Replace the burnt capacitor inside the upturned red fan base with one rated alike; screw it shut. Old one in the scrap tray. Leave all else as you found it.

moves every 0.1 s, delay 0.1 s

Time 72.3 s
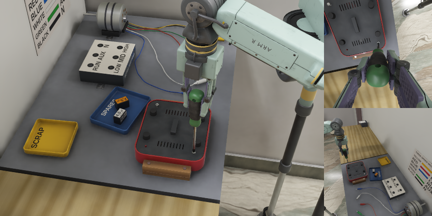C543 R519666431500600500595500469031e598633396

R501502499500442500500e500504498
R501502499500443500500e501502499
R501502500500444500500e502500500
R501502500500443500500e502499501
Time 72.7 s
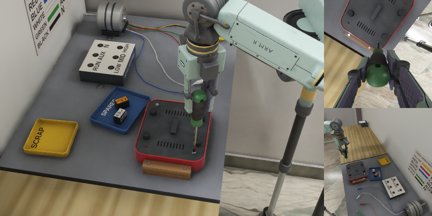C543 R520666431500600500588500548031e598634396

R501502501500443500500e502498501
R501502501500443500500e500501500
R500502501500443500500e499502499
R500502501501442500500e499502499
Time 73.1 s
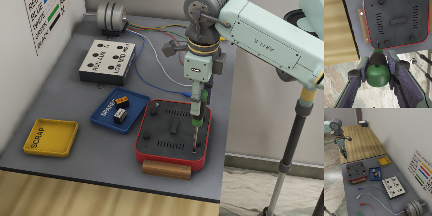C543 R520666431499600500525500597031e599633396

R500502501501443500500e502500500
R500502501500444500500e501499501
R500502501500443500500e499501500
R499502501501444500500e499502499
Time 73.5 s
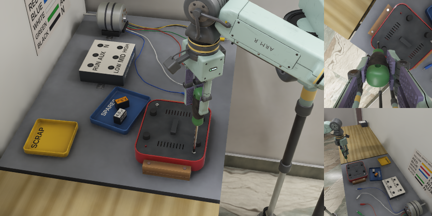C543 R520666432500600500446500584031e599633396

R499502501501443500500e499501499
R499502501500446500500e499501499
R499502501500465500500
Re500503499
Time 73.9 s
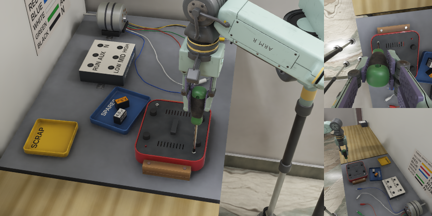C543 R520666432500600500402500521031e598633396

hold
hold
R500500500500502500500
R500498500500508500500
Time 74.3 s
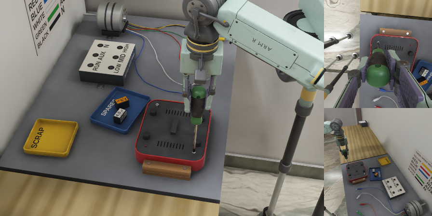C543 R520666432500600500400500510031e598633396

R500498500500526500500e493511494
R501499499501544500500e497508496
R501500499500553500500e501502499
R501500499500555500500e502498501
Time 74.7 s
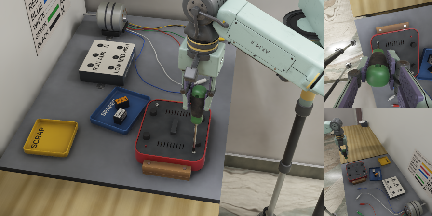C543 R520665432500600500410500544031e596636395

R500500499500555500500e501499500
R500500499500555500500e499503499
R500500499500555500500e501500500
R500500499500555500500e501498501
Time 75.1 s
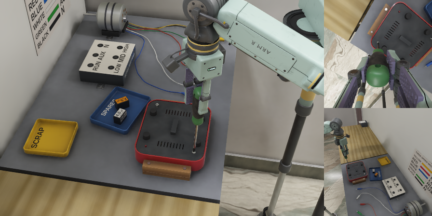C543 R520665432500600500469500595031e596636395

R500500499500555500500e501498501
R499500499500555500500e500500500
R499500499500555500500e498502499
R499500499500556500500e497503498
